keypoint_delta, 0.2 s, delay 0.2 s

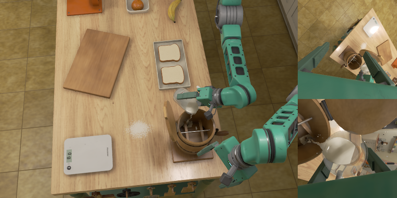R 128 1144 540, -77 60 21, -62 -79 0, 77. L 178 945 216, -40 92 -1, -55 -22 80, 104. Base. Camera 1402, -1 90 43, 100 2 0

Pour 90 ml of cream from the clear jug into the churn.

R505504493482481515502491505 L500500500 B500500500
